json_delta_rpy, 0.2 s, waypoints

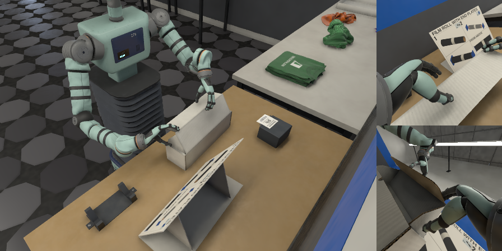R 574 -173 963, 66 64 -39, 11 43 90, 73, tips 13 -3 104, 18 82 105, 4 82 106. L 564 21 1015, -4 -41 -91, -99 13 -2, 56, tips 13 -5 104, 18 -73 106, 3 -74 105. Base. Camera 1113 -639 1705, -50 52 -69, 73 69 -1

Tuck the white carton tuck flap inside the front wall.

{"right": {"position": {"x": 1.0, "y": -0.2, "z": -2.9}, "rotation": {"roll": -0.3, "pitch": 0.3, "yaw": -0.1}, "grip": 0.71, "thumb": {"thumb_x": -0.1, "thumb_y": 0.1, "thumb_z": 0.0}, "index": {"index_x": -0.1, "index_y": -9.5, "index_z": 1.1}, "middle": {"middle_x": 0.0, "middle_y": -2.3, "middle_z": 0.3}}, "left": {"position": {"x": 0.6, "y": -1.4, "z": -9.6}, "rotation": {"roll": -0.1, "pitch": -0.2, "yaw": -0.5}, "thumb": {"thumb_x": 0.1, "thumb_y": 0.3, "thumb_z": 0.0}, "index": {"index_x": 0.0, "index_y": 0.5, "index_z": 0.0}}}
